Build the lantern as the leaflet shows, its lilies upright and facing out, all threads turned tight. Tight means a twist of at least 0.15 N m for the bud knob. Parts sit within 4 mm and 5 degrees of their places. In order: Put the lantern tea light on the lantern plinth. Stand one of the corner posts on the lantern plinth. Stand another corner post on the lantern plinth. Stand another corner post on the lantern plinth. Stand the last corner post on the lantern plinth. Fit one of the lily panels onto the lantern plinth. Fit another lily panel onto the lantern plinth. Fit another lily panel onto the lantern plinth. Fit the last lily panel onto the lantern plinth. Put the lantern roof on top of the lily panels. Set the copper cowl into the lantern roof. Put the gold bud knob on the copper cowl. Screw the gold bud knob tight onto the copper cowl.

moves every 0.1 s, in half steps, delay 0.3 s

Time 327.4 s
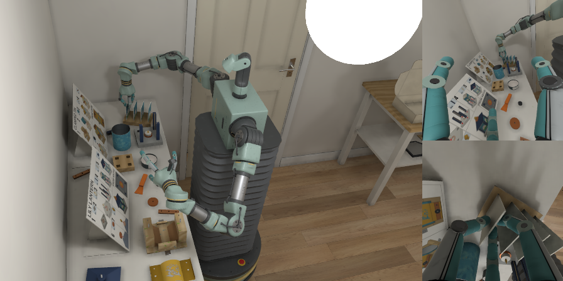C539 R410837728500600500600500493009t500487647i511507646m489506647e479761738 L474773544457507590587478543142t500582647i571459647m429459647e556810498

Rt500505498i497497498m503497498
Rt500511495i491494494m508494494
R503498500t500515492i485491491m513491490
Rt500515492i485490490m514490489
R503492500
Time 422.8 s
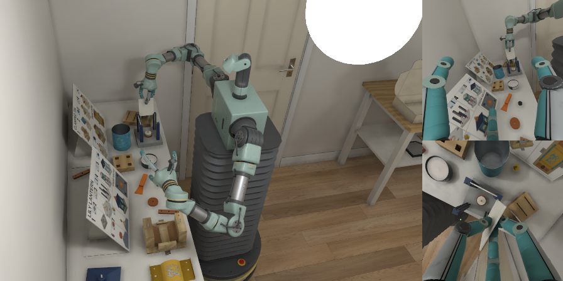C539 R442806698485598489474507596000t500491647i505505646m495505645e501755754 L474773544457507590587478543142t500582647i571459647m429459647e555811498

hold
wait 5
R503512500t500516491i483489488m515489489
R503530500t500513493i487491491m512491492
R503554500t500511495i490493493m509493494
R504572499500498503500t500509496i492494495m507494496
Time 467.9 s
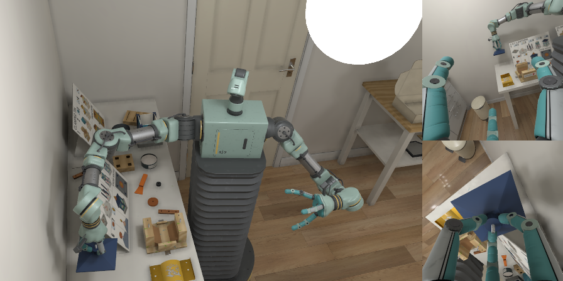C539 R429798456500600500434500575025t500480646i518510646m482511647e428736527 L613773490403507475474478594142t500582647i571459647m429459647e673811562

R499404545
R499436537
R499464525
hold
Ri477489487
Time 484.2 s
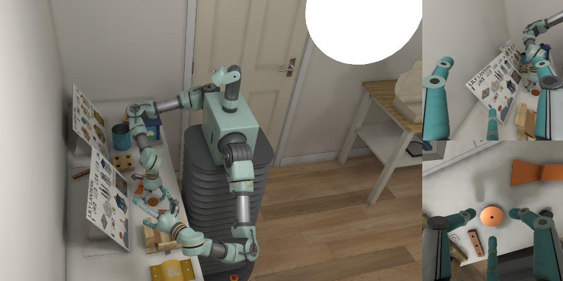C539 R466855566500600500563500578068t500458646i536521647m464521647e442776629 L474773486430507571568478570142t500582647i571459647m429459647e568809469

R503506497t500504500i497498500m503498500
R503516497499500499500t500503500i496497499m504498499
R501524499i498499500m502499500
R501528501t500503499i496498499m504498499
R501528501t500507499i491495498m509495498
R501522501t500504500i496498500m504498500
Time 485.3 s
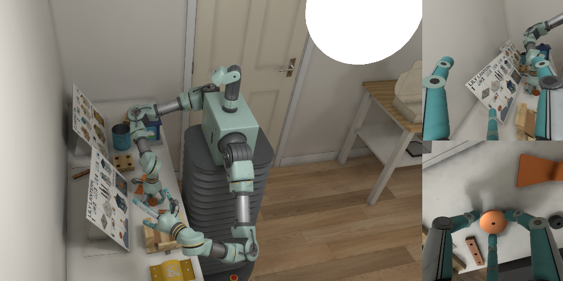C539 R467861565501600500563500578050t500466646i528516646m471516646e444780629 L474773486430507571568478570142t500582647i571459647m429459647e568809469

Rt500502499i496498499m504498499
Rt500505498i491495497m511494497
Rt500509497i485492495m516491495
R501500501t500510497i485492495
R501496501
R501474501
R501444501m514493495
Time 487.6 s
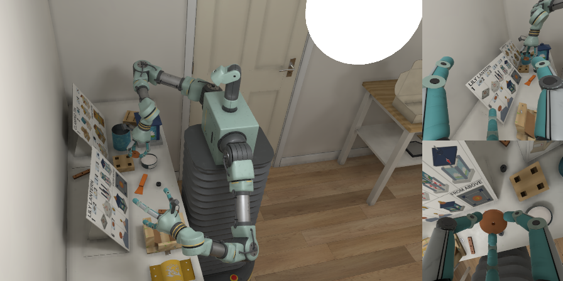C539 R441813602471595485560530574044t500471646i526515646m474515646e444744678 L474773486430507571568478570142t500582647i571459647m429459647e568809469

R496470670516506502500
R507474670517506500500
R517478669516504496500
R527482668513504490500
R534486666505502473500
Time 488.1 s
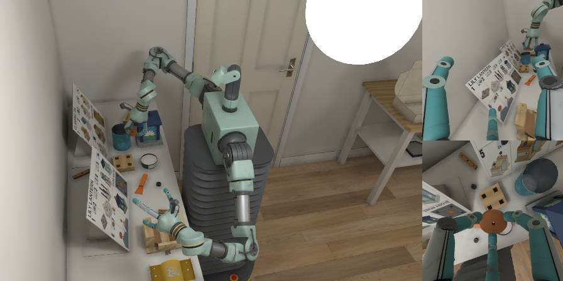C539 R434806634469595496562524575044t500471646i526515646m474515646e462739705 L474773486430507571568478570142t500582647i571459647m429459647e568809469

R540492661498502458500
R542500645493500452500m516495495
R542508626493500455500
R536516593495500469500
R525518561499500482500
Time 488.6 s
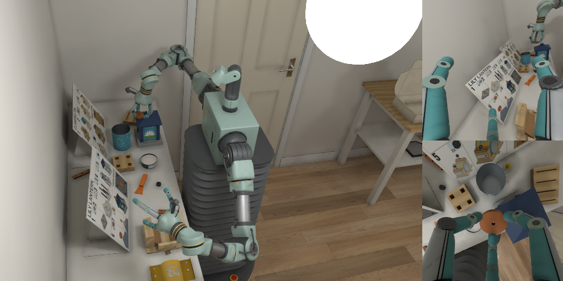C539 R438803667479598503566512575044t500471646i526516646m474515646e486746726 L475773486430507571568478570142t500582647i571459647m429459647e568809469

R517514536
R509510519502500496500
R505504509
hold
hold
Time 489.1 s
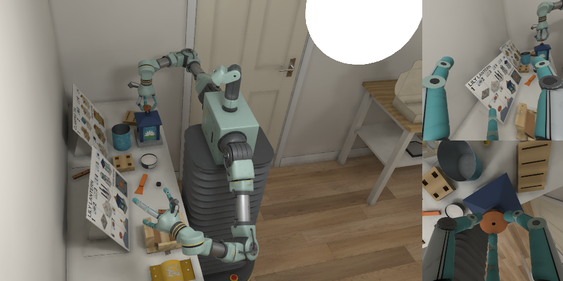C539 R445806685499600499567501574044t500471646i527516646m474516646e498753732 L474773486430507571568478570142t500582647i571459647m429459647e568809469

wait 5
Rt500508497i484494494m515493494
R504496499
hold
hold
hold
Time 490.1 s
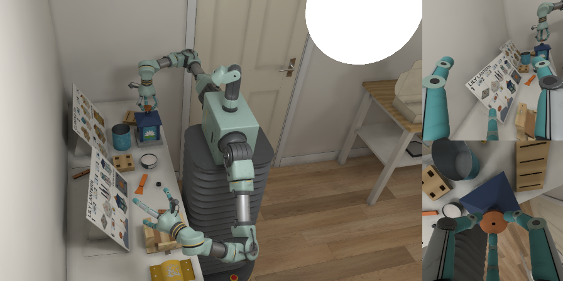C539 R445807686500600500567500574044t500471646i527516646m474516646e498753732 L474773486430507571568478570142t500582647i571459647m429459647e568809469

R503502497501500499500
R503506497
R502506496503500497500
R503504497
hold
hold
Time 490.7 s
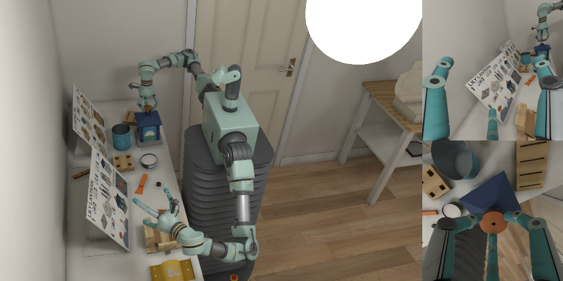C539 R446807685501600500567499574044t500471646i526516646m474516646e498753732 L474773486430507571568478570142t500582647i571459647m429459647e568809469

Rm516494494
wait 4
R501498501
R501500501
R500502503
R501506501
R501510501
R503514500
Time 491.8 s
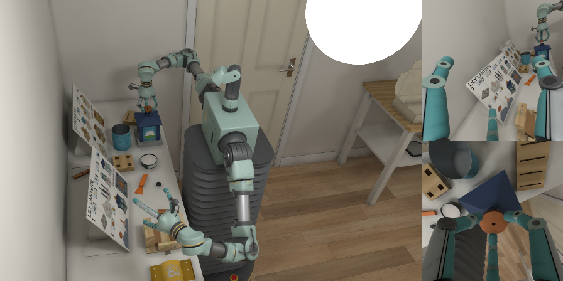C539 R446808685501600501567498574044t500471646i526516646m474516646e497752732 L474773486430507571568478570142t500582647i571459647m429459647e568809469

R503518500
R503518500
R503516500
R503512500
R503508500
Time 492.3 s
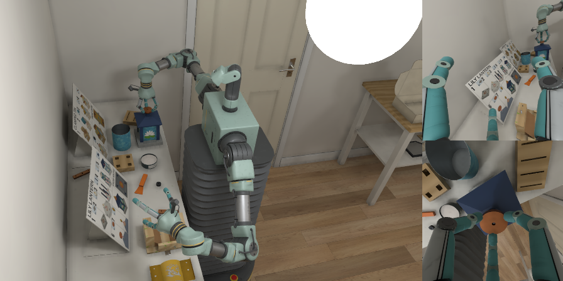C539 R445810685501600501567498574044t500471646i526516646m474516646e497753732 L474773486430507571568478570142t500582647i571459647m429459647e568809469

hold
hold
Rt500507498i484494495m516495494
hold
hold
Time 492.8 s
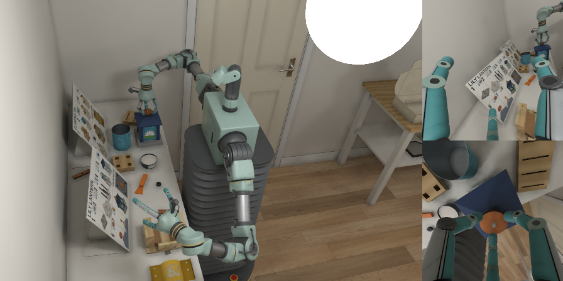C539 R446813685502600501567498574044t500471646i526516646m474516646e497753732 L474773486430507571568478570142t500582647i571459647m429459647e568809469

Rt500503499i492497498m508497498
Rt500500499i499500500m500499500
Rt500499500i501501500m499501500
Rt500497500i502501500m498501500
Rt500496500i503502500m497502500
Rt500493501i505503500m494503500
Ri504502500m495502500
hold
Rt500498500
hold
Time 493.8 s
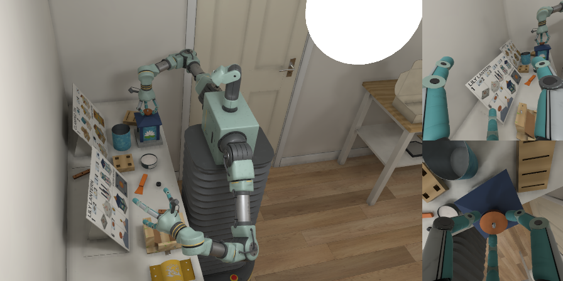C539 R446813685501600501567498574054t500466646i531518647m470518647e497753732 L474773486430507571568478570142t500582647i571459647m429459647e568809469

hold
R501496501
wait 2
R499486501501504501500t500505500i495497500m505497500
R490464501500512503500
R470448501503528511500t500505500i495497500m505497500
R442446503504554524500t500501500i499499500m501499500
R419462505506574538500t500505499i495496498m506497498
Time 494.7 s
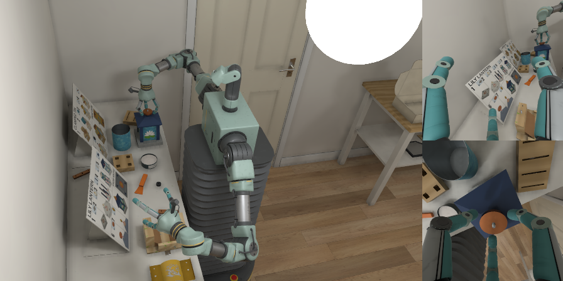C539 R445813685501600501567498574059t500463647i532519647m467519647e497753732 L474773486430507571568478570142t500582647i571459647m429459647e568809469

R404486506504586551500t500503500i498498500m502499500
R395510506499592548500t500503499i495497499m505497499e466482482
R391528507491596537500t500499500i501501500m499500500
R387544508480598516500t500500501i501501500m499500500
R387556508475598494500t500500501
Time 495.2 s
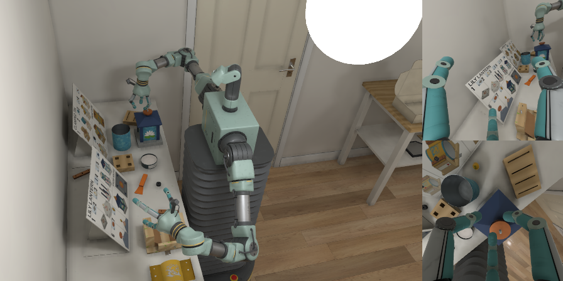C539 R434806686486599506588510547044t500470646i526515646m474515646e494751730 L474773486430507571568478570142t500582647i571459647m429459647e568809469

R389570509471594478500
R394580507473590468500
R402596507477584470500
R414614505484576477500
R433626505489562486500
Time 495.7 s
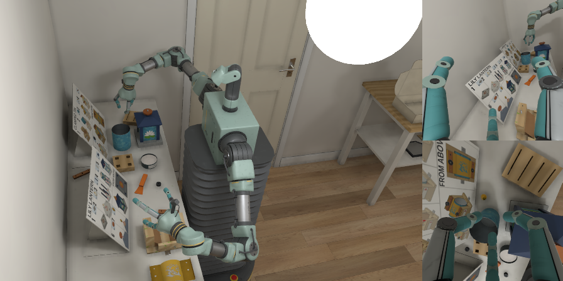C539 R412814688483598508597518484044t500470647i526515646m474514646e480747723 L474773486430507571568478570142t500582647i571459647m429459647e568809469

R459630503494540494500
R482616504
R494590503
R501560501
R501534501
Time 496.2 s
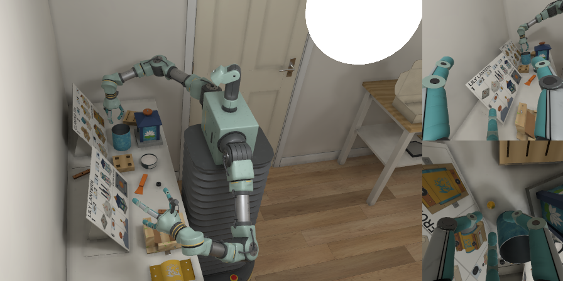C539 R396836688501600500580499439044t500470647i526515646m474514646e461755706 L474773486430507571568478570142t500582647i571459647m429459647e568809469

R503516500
hold
R503500500
hold
hold
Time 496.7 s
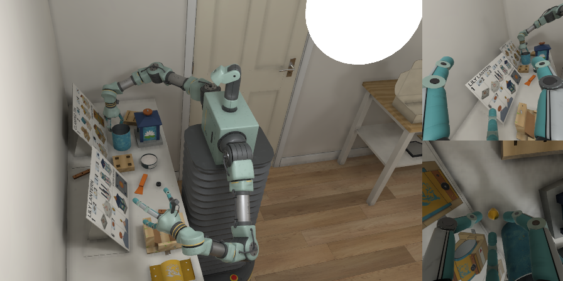C539 R395849689500600500578500437044t500470647i526515646m474514646e458762703 L474773486430507571568478570142t500582647i571459647m429459647e568809469

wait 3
R503502500
R504508502t500504500i497498501m503499501
R504520502
R503530500t500501499i499499500m501500500
R503536500t500505498i495497498m505497498
R501534501t500504500i496498500m503498500
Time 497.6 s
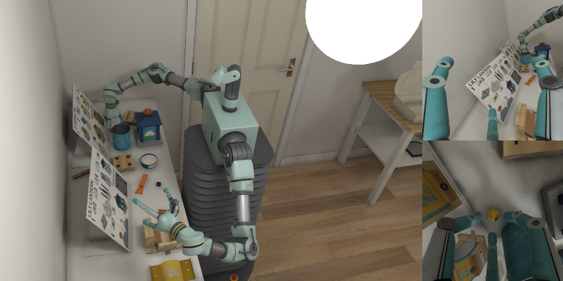C539 R395850689500600500578500437043t500471647i526515646m474514646e458762703 L474773486430507571568478570142t500582647i571459647m429459647e568809469

R501528501i496498500m503498500
R501518501t500503501i497498501m503498501
R503510500t500504500i496498500m504498500
Rt500505500i496498500m504498500
Rt500505500i495497500m505497500
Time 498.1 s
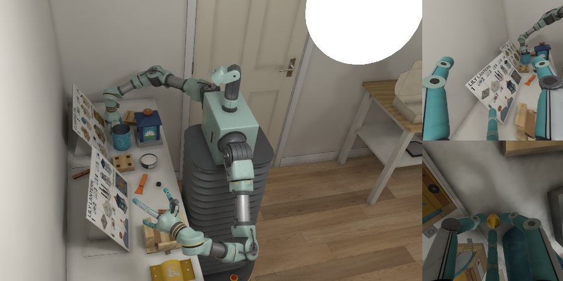C539 R395857689500600500578500437031t500477646i520512646m479512646e458766701 L474773486430507571568478570142t500582647i571459647m429459647e568809469

Rt500505500i500500499m500501500
Rt500502499i496498498m504498498
Rt500507496i489494494m510494494
Rt500511494i483490491m516490491
Rt500512494i483490491m517490491
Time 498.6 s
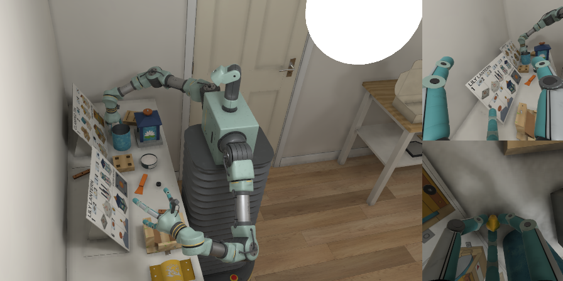C539 R395858689500600500578500437023t500482647i517510647m482510647e457767701 L474773486430507571568478570142t500582647i571459647m429459647e568809469

R503492500
R503470500m516492492
R503440500
R503398500500498500500i484492491
R507366502500490500500e516424529
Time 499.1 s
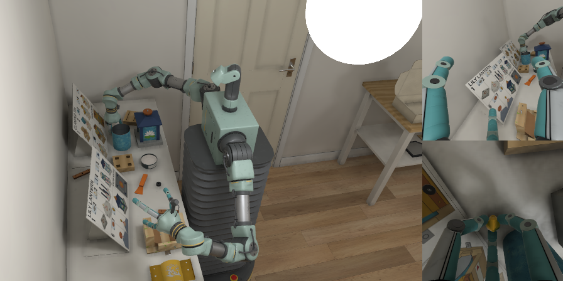C539 R395858689500600500578500437020t500483646i516509646m483509646e457767701 L474773486430507571568478570142t500582647i571459647m429459647e568809469

R518350499501468501500e525414535 Le497500500
R533350499503442503500
R544368497506418506500
R552388497508402509500
R555408497512392513500
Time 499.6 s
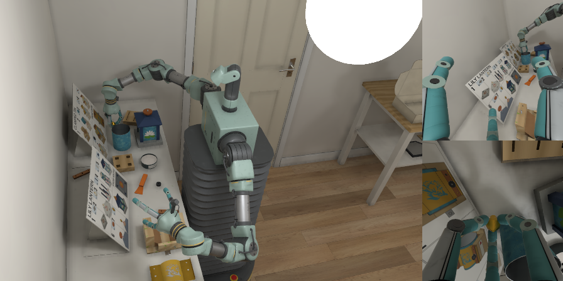C539 R396840689500600500581500441020t500484646i516509646m483509646e460757706 L474773486430507571568478570142t500582647i571459647m429459647e568809469

R558422497515388516500
R560434496519388517500
R560442496525388518500
R561448494528388518500
R561452494531388515500
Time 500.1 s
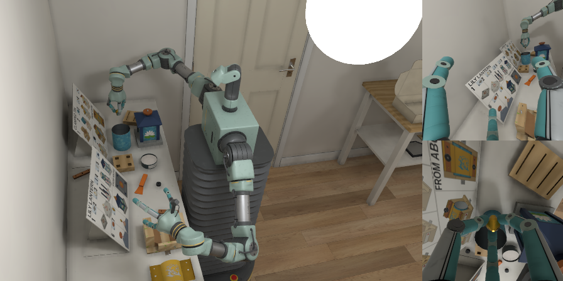C539 R404819688492600504600508500020t500484646i516509646m483509646e472746717 L474773486430507571568478570142t500582647i571459647m429459647e568809469

R560456496534388509500
R560460496535390505500
R558464494535388499500
R560468496534388492500
R560470496532388484500
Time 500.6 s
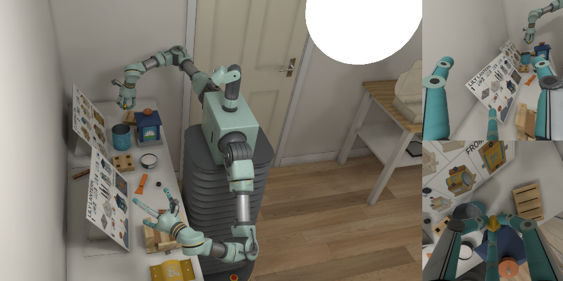C539 R415809688476597509571511569020t500484646i516509646m483509646e485746726 L474773486430507571568478570142t500582647i571459647m429459647e568809469

R558472497529388478500
R555474497523388472500
R555478497516388468500
R555480497512388466500
R555484497508388465500
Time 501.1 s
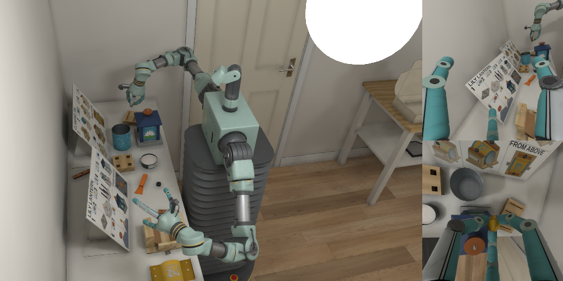C539 R426803687473596511505490599020t500484646i516509646m483509646e493749730 L474773486430507571568478570142t500582647i571459647m429459647e568809469

R555488497504386466500
R555494497501388469500
R552500497499394476500
R547508497498406483500
R537514498499428490500
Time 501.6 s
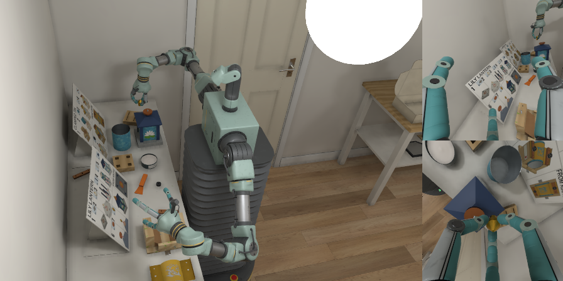C539 R437800686488599504434489574020t500484646i516509646m483509646e496750731 L474773486430507571568478570142t500582647i571459647m429459647e568809469

R527518499499450493500
R517516500500472497500i483492492m517493492
R508512500500484497500
hold
hold
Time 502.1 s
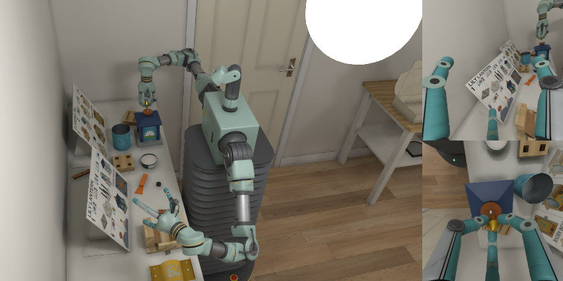C539 R445802686499600500403499525020t500484646i516509646m483509646e498752732 L474773486430507571568478570142t500582647i571459647m429459647e568809469

R503498500
hold
hold
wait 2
R503504500498500504500
R503508500498500507500
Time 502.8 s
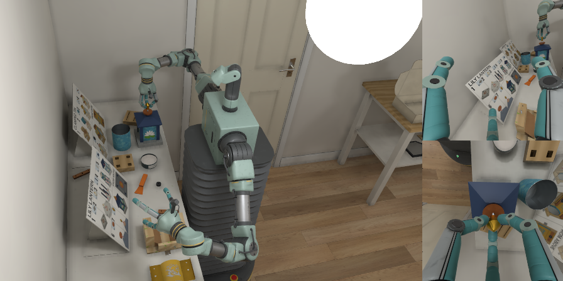C539 R446803686501600500402500518020t500484646i516509646m484510646e498753732 L474773486430507571568478570142t500582647i571459647m429459647e568809469

R504512499
R504512502
R503512500
R503512500
hold
hold
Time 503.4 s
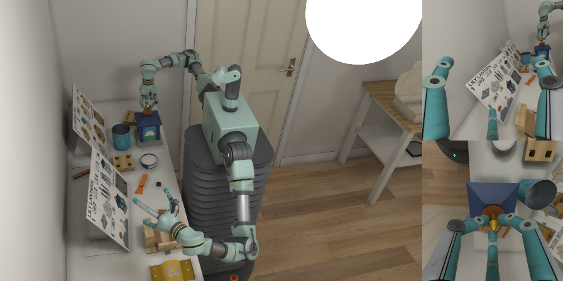C539 R446806686498600499402498518020t500484646i516509646m484510646e500754733 L474773486430507571568478570142t500582647i571459647m429459647e568809469

hold
hold
R503498500500546500500
R501498499500590500500
R501498499500628500500
R500498497500644500500
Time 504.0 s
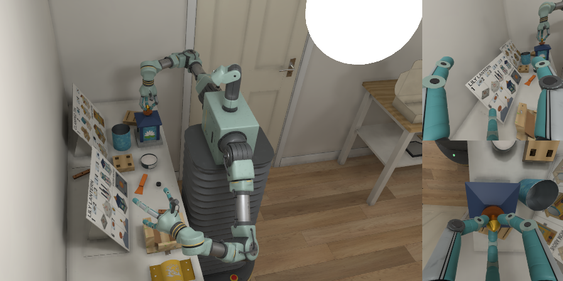C539 R446807685497600499402498518020t500484646i516509646m484510646e500754733 L474773486430507571568478570142t500582647i571459647m429459647e568809469

R499498499500650500500i482493491m516491492
R499498499500654500500
R500498500500654500500
R500498500500654500500
R499498501500654500500
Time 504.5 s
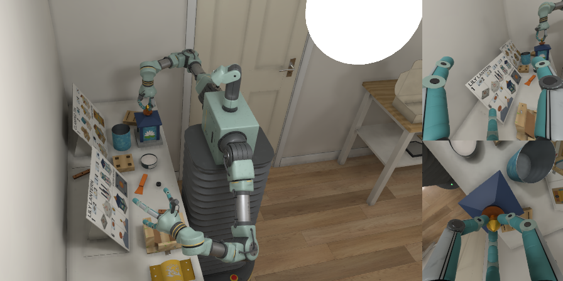C539 R446807685498600501440498580020t500484646i516509647m484510646e499753732 L474773486430507571568478570142t500582647i571459647m429459647e568809469

R499498501500654500500
R500498503500654500500
R500498503500654500500
R500500503500652500500
R500498503500652500500
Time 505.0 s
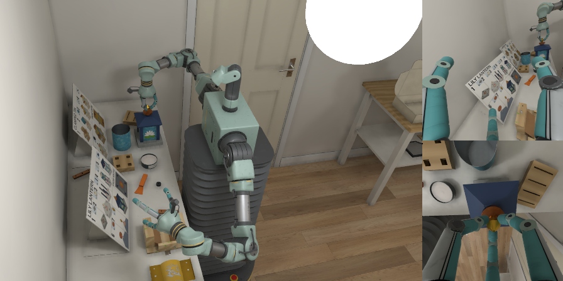C539 R445807685500600502537498593020t500484646i516510646m484510646e497752732 L474773486430507571568478570142t500582647i571459647m429459647e568809469

R503498503500654500500
R503498503500654500500
R503500503500654500500
R503500503500654500500
R504500504500654500500
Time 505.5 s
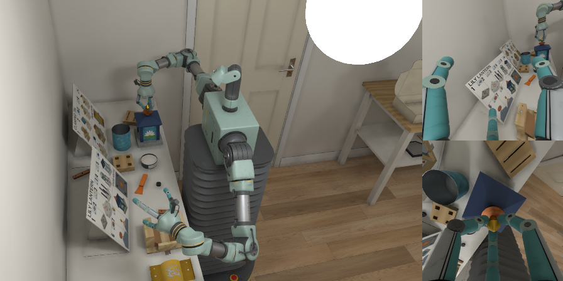C539 R445807686502600501599498517020t500484646i516510646m484510646e497752731 L474773486430507571568478570142t500582647i571459647m429459647e568809469

R506498503500654500500
R504498502500652500500
R504498502500652500500
R504500502500654500500
R506500500500654500500t500510495i481492490
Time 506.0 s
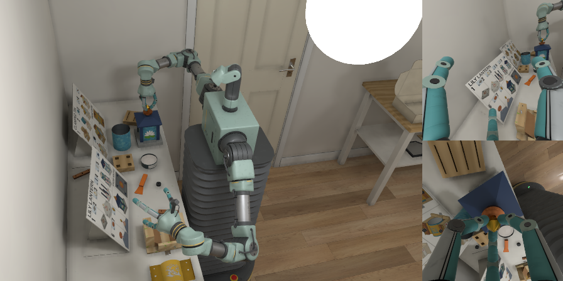C539 R445807686502600499566498425020t500484646i516510646m484510646e498753732 L474773486430507571568478570142t500582647i571459647m429459647e568809469

R506500500500654500500
R506500500500654500500
R504498499500654500500
R504500499500646500500
R504500499500608500500
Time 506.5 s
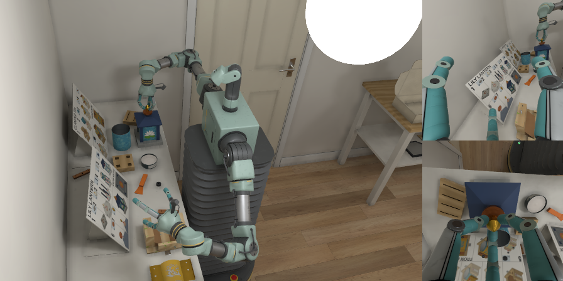C539 R446807686500600498470498405020t500484646i516510646m484510646e500753733 L474773486430507571568478570142t500582647i571459647m429459647e568809469

R503498500499564501500
hold
hold
hold
hold
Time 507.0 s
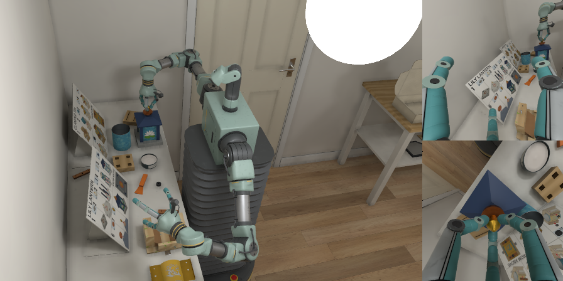C539 R446807686498600498409498458020t500484646i516510646m484510646e501753733 L474773486430507571568478570142t500582647i571459647m429459647e568809469

Rt500508496i486494493m513494494
Rt500503499i495498498m504498498
Rt500499500i501500500m499500500
Rt500498500i502501500m498501500
Rt500497500i502502500m498501500
Rt500496500i503502500m497502500
Rt500494500i504502500m496502500
Ri503501500m497501500
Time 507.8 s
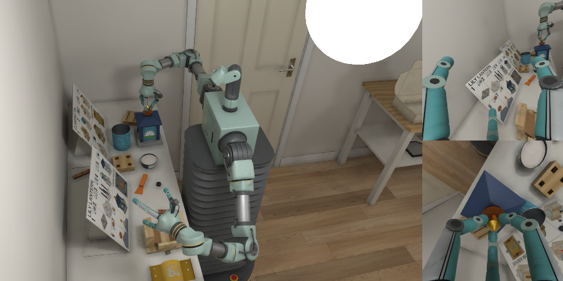C539 R446807686498600498407497463024t500482646i518511647m482511646e501753733 L474773486430507571568478570142t500582647i571459647m429459647e568809469

R503498500
Rt500498501
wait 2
R503498500500494500500
R501498501500458500500
R501496501500414500500
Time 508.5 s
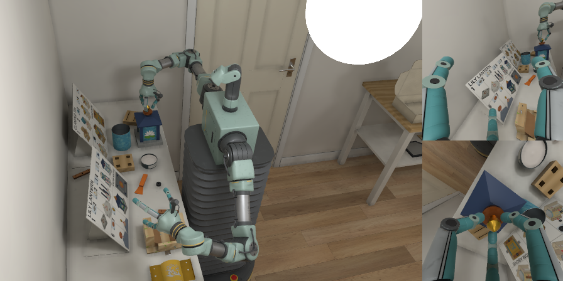C539 R446807686498600498407497463035t500474647i522513647m478513646e501753733 L474773486430507571568478570142t500582647i571459647m429459647e568809469

R500496503500380500500
R500496500500362500500
R500496500500356500500
R500498500501354499500
R499498501500354500500
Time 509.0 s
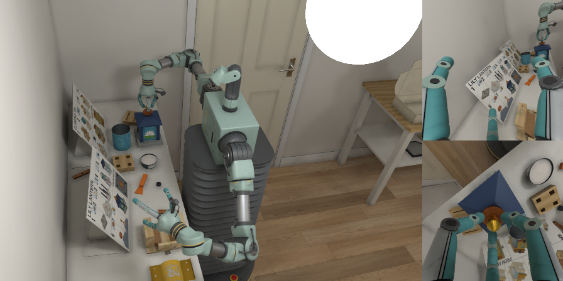C539 R446807686499600497431497427035t500474647i522513647m478513646e501753733 L474773486430507571568478570142t500582647i571459647m429459647e568809469

R499498501500354500500
R500498500500354500500
R499498499500352500500
R500498497500352500500
R500498497500352500500
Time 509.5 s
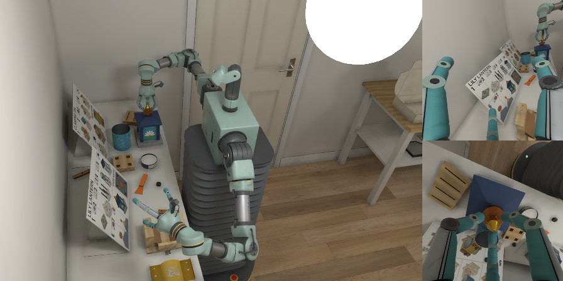C539 R446807686502600498521497402035t500474647i522513647m478513646e499753732 L474773486430507571568478570142t500582647i571459647m429459647e568809469

R500498497500354500500
R501498499500354500500
R503496497500354500500
R503496497499352501500
R503498497499352501500
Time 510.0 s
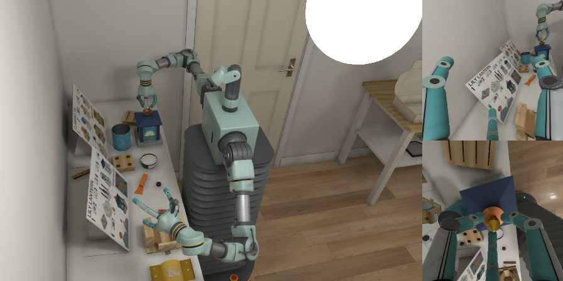C539 R445807686503600500593497463035t500474647i522513647m478513646e497753732 L474773486430507571568478570142t500582647i571459647m429459647e568809469

R503498497500352500500
R504498499500354500500
R504498499500354500500
R504498499500354500500
R506498500500352500500
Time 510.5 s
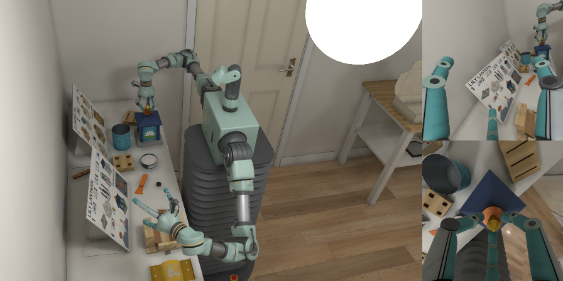C539 R445807685502600502583497556035t500474647i522513647m478513646e497753731 L474773486430507571568478570142t500582647i571459647m429459647e568809469

R506496500500352500500
R506496500500352500500
R506498500500354500500
R504498502500354500500
R504498502500354500500
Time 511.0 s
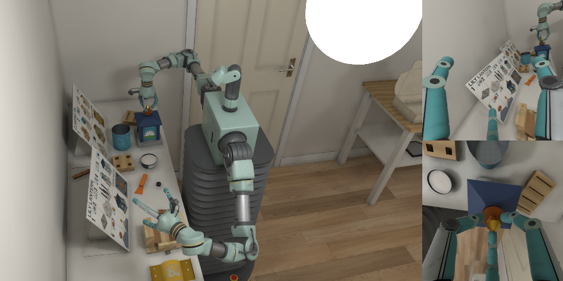C539 R446807685499600502499498600035t500474647i522513647m478513646e498753732 L474773486430507571568478570142t500582647i571459647m429459647e568809469

R504498502500352500500
R506498503500352500500
R504498504500360500500
R503496503500396500500
hold
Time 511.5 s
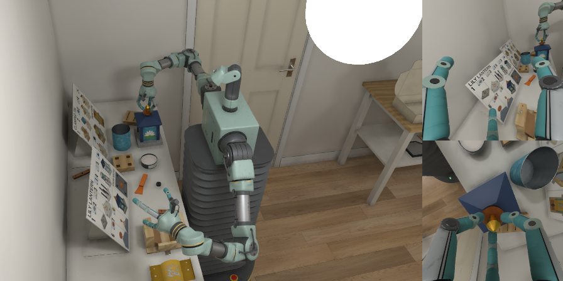C539 R446807685498600501417498555035t500474647i522513647m478513646e499753732 L474773486430507571568478570142t500582647i571459647m429459647e568809469

hold
hold
hold
hold
R500498500
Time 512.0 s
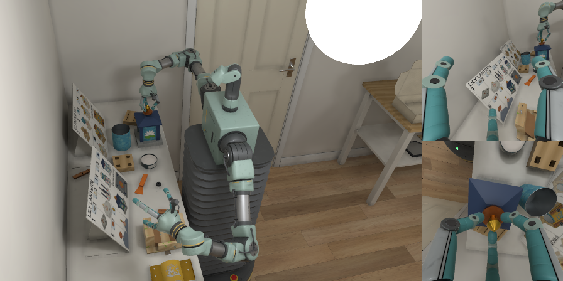C539 R446807686498600499400498504035t500474647i522513647m478513646e500753733 L474773486430507571568478570142t500582647i571459647m429459647e568809469

Rt500505500i496498500m503498500
Rt500506500i495497500m504498500
Rt500506500m504498500
Rt500506500i495497500m504498500
Rt500506500i495497500m504498500
Rt500501500i499499500m501500500
